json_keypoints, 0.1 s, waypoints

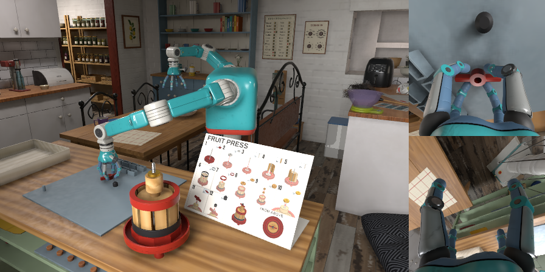R 394 -281 319, 0 0 -100, 0 100 0, 126, tips 0 -73 123, 72 0 123, 0 72 123, -72 0 123. L 526 434 26, 0 -1 -100, -2 100 -1, 38, tips 0 26 123, 25 0 123, 0 -26 123, -25 0 123. Base. Camera -94 1620 632, 15 -94 -31, -99 -15 0
{"right": {"points": [394.3, -280.6, 439.2, 394.2, -353.7, 319.2, 394.1, -207.6, 319.2], "thumb": [0.0, -72.6, 123.2], "index": [72.4, 0.0, 123.3], "middle": [0.0, 72.4, 123.3], "ring": [-72.4, 0.0, 123.3]}, "left": {"points": [526.4, 434.5, 145.5, 525.3, 462.8, 25.3, 526.4, 404.7, 25.7], "thumb": [0.0, 25.8, 123.0], "index": [25.2, 0.0, 122.9], "middle": [0.0, -25.7, 122.9], "ring": [-25.3, 0.0, 122.9]}, "base": [0.0, 0.0, 0.000]}

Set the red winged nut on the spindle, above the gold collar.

{"right": {"points": [393.8, -280.8, 439.3, 393.8, -353.9, 319.3, 393.7, -207.8, 319.3]}, "left": {"points": [526.3, 434.9, 146.2, 525.5, 462.8, 26.0, 526.6, 405.9, 26.3], "thumb": [0.0, 23.8, 123.0], "index": [23.4, 0.0, 123.0], "middle": [0.0, -23.8, 122.9], "ring": [-23.5, 0.0, 122.9]}}
